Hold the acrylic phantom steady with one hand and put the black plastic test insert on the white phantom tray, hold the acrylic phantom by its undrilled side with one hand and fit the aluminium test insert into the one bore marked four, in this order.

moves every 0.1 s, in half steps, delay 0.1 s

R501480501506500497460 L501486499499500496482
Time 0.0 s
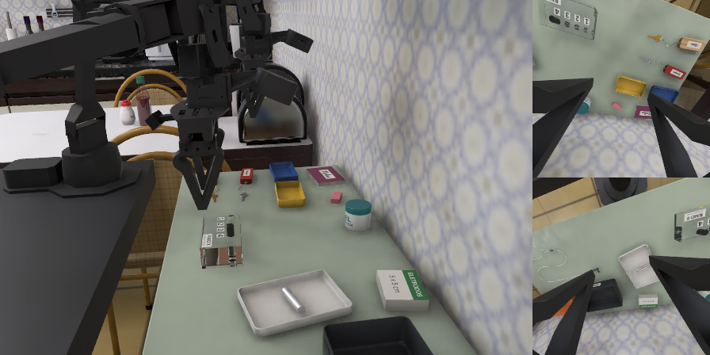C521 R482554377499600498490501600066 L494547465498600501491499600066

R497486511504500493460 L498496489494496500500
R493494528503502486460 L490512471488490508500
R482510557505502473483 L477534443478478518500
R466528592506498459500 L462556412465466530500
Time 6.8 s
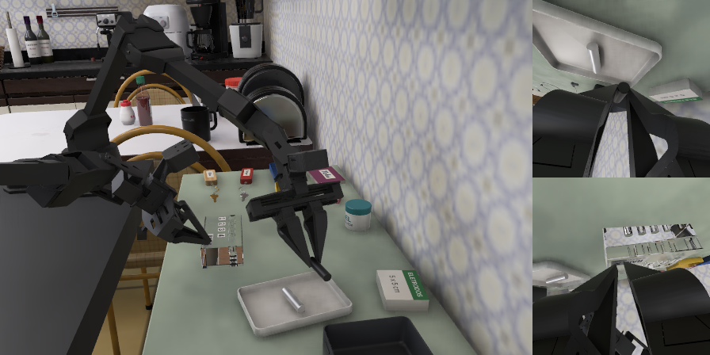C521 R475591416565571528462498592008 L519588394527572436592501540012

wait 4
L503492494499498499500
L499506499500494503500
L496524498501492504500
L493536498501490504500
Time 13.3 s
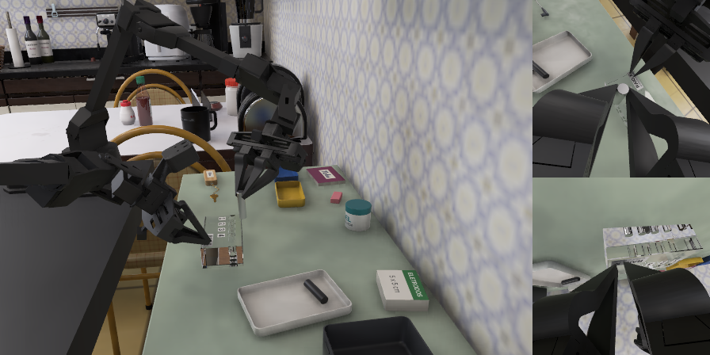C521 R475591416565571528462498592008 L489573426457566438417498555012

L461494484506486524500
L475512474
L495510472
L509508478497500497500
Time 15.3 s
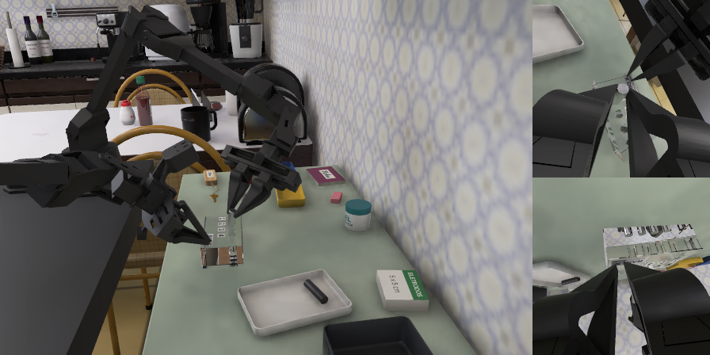C521 R475591416565571528462498592008 L487581422452562438414481547012

L506488495492498488500
L500482500487498480500
L497480506480498472500
L496482507480498470500
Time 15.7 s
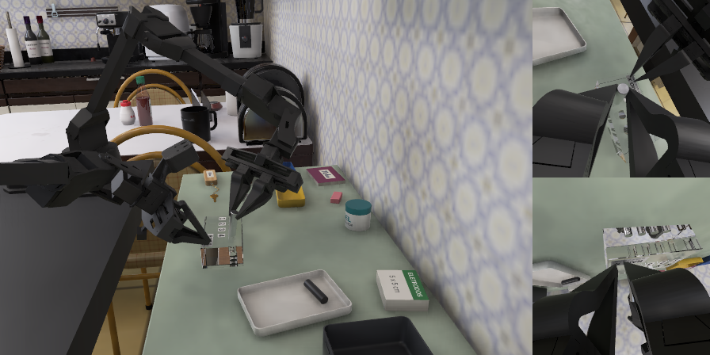C521 R475591416565571528462498592008 L487581422454561435413485547012

L497484506484498474500
L497484503488498481500
hold
hold
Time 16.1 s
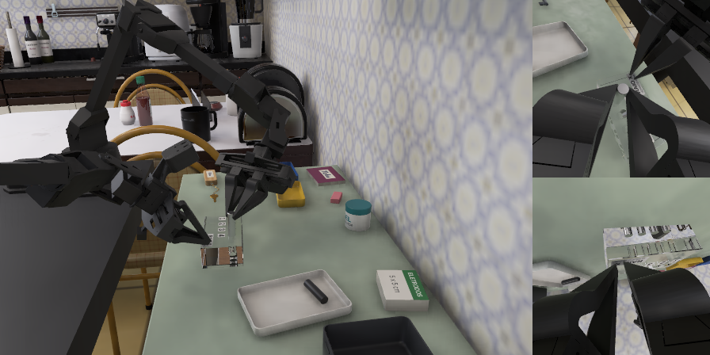C521 R475591416565571528462498592008 L486582423462560430412500548012

L501476499497498494500
hold
hold
L500490500499500499500
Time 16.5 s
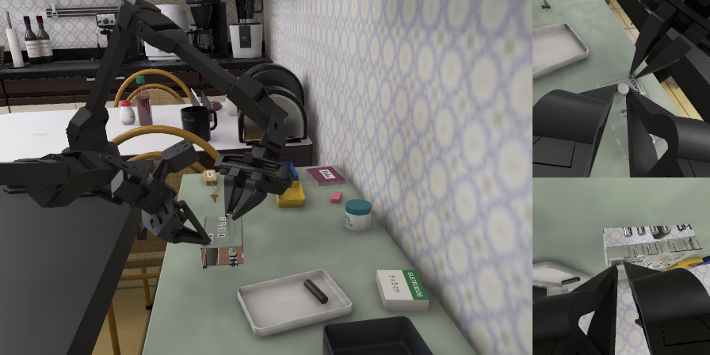C521 R475591416565571528462498592008 L486583423464560429412502547012

L499504501
L499512501500500500500
L499520501
L499524501
L499526501
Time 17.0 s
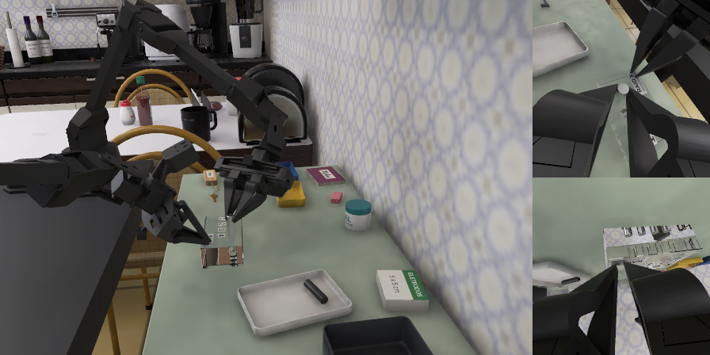C521 R475591416565571528462498592008 L486584423464560429412503547012

L500524503
L500518503
hold
hold
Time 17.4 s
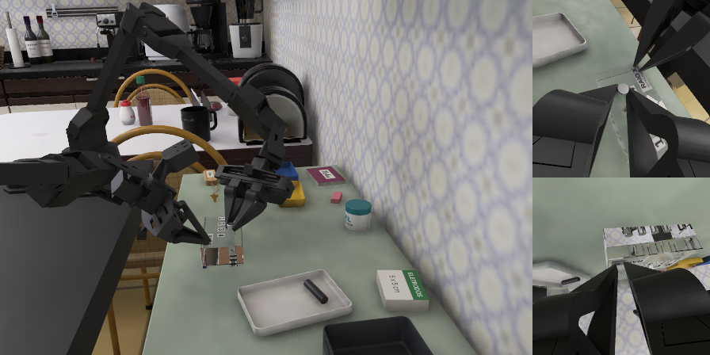C521 R475591416565571528462498592008 L486588423463560429412502547012

L501488501499498499518
L506472500497498497500
L508462500497500494500
R494500500 L510452502
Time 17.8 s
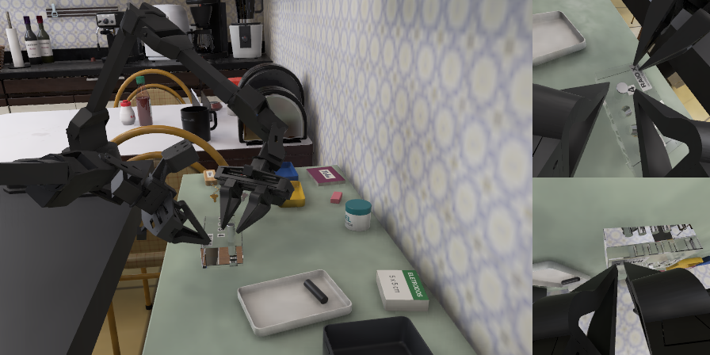C521 R475591416565571528462498592008 L486588423463560429412502547030

R497480503504500502500 L514436503
R497458508507500502500 L518420508496500490500
R497432511510500499500 L528404521
R495408513511498498521 L533392535
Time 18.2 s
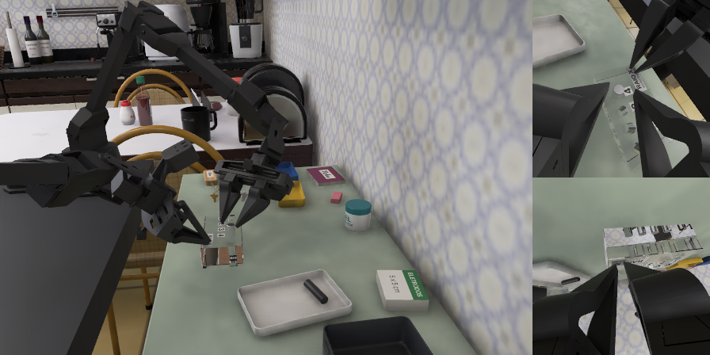C521 R475591416565571528462498592008 L485585424462560429412500547030

R484388507510498496500 L539388551496500490500
R467374500 L540388558
R447374490510500499500 L534402551
R433384483 L524420538
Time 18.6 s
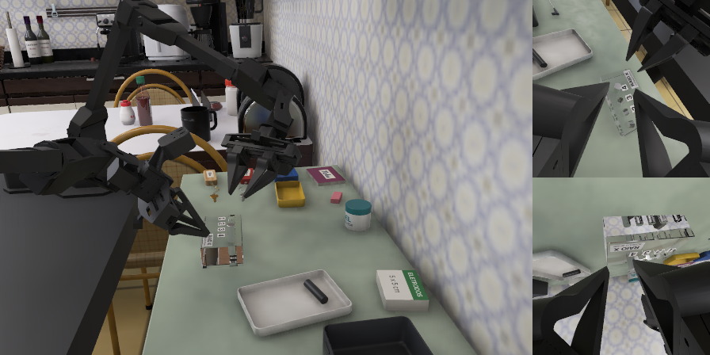C521 R474584416565571528461498592029 L490573431463560429412501547030

R438396484 L516440520498502489500
R452410487
R473428492
hold
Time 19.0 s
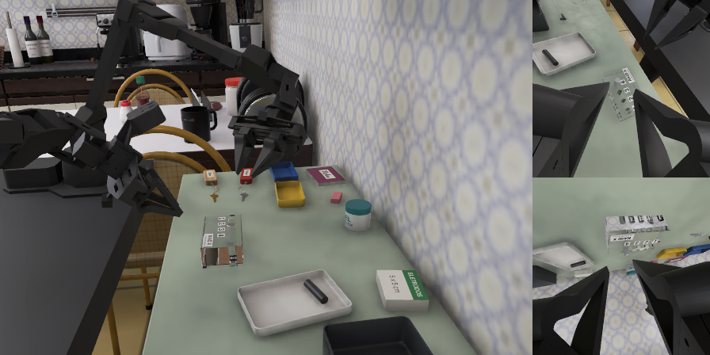C521 R464574413565571529461498592029 L492567436463560429412502548030

hold
hold
hold
hold
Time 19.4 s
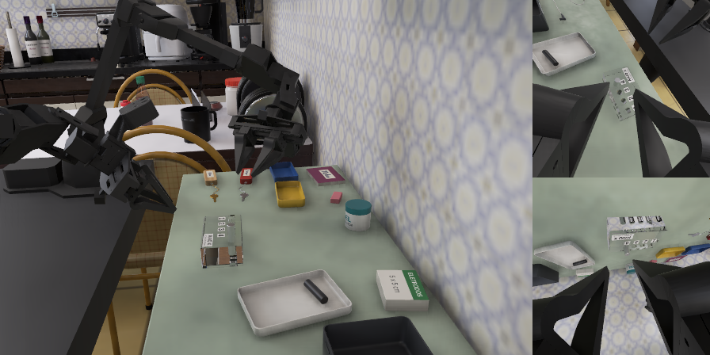C521 R463573412565571529461498592029 L492567436463560429412502548030

L507464499497500491500
hold
hold
hold
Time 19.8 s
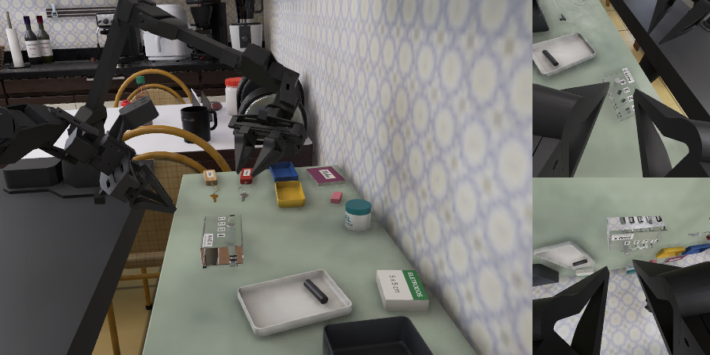C521 R463573412565571529461498592029 L492567436462560429412502548030

hold
hold
hold
hold
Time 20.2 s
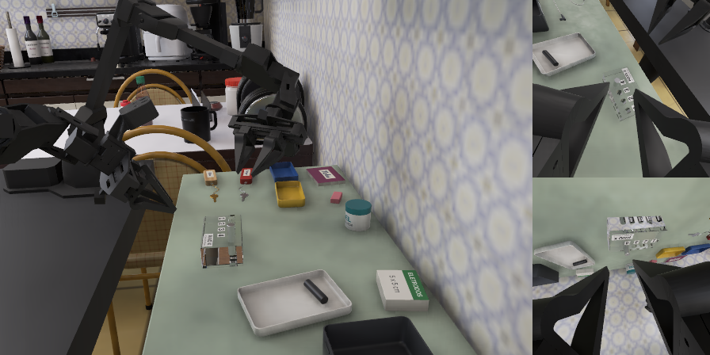C521 R463573412565571529461498592029 L492567436462560429412502548030

done
